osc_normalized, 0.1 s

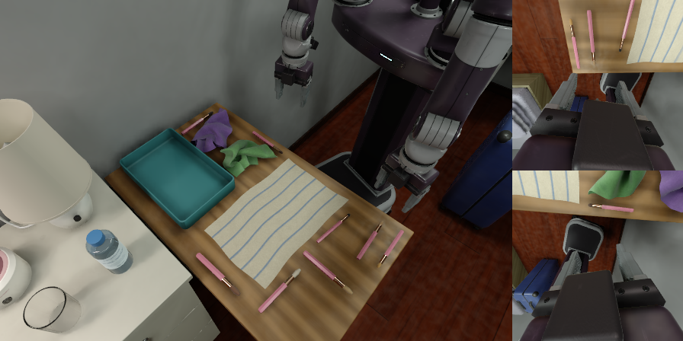R 387 -31 182, -1 0 -100, 52 -85 0, 68. L 360 369 162, -1 -1 -100, 9 -100 1, 73. Base. Camera 834 550 790, -29 -52 -80, -86 50 -2

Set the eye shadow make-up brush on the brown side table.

[0.027, -0.014, -0.025, -0.003, 0.007, 0.096, -0.34, 0.006, 0.024, -0.032, 0.000, 0.013, 0.019, -0.47, 0.000, 0.000, 0.000]
